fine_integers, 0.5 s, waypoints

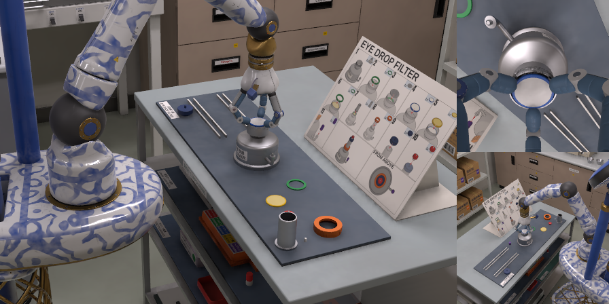R 480 199 111, 0 0 -100, -59 81 0, 40, tips 0 -28 133, 24 14 132, -24 15 133. Base. Camera 103 -1398 949, 16 86 -49, 98 -17 2
47980,19870,11064,-9680,29855,-66,3993,0,-2755,13290,2402,1417,13245,-2439,1469,13266,0,0,0

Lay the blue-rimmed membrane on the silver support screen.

47984,19880,11099,-9683,29856,-60,4734,0,-3129,13287,2674,1572,13244,-2824,1660,13248,-13,21,1
